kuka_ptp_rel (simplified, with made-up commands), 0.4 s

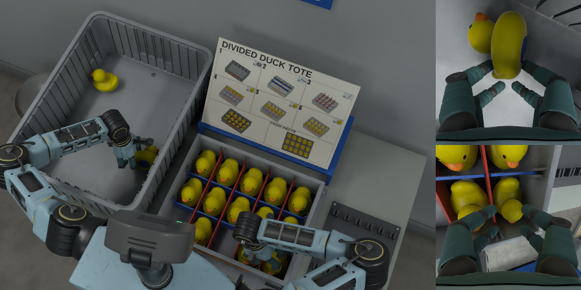R joints 78 44 -113 134 -117 92 7, 278 -185 102, 0 -31 -95, -3 -95 31, 35, tips 19 -24 130, 19 27 131, -19 26 131, -19 -25 131. L joints 48 68 -74 101 74 -67 53, 419 325 50, 0 -9 -100, -94 -34 3, 35, tips 18 25 131, 19 -26 131, -19 -12 127, -19 13 127. Torso joints 681. Base. Camera -111 -224 1699, 37 18 -91, 40 -92 -1

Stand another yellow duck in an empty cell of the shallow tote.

R: PTP_REL {A1 4.52, A2 1.23, A3 15.17, A4 1.78, A5 14.82, A6 -9.14, A7 5.22}
R: GRIP(36.4)
R: SET_thumb({thumb_x -1.0, thumb_y -0.8, thumb_z -0.3})
L: PTP_REL {A1 6.24, A2 6.12, A3 5.78, A4 5.12, A5 13.15, A6 -9.33, A7 -11.91}
L: GRIP(20.1)
L: SET_thumb({thumb_x 0.0, thumb_y -3.3, thumb_z -0.5})
L: SET_index({index_x 0.0, index_y 2.9, index_z -1.4})
L: SET_middle({middle_x 0.0, middle_y 0.5, middle_z 0.7})
L: SET_ring({ring_x 0.0, ring_y -0.6, ring_z 0.2})
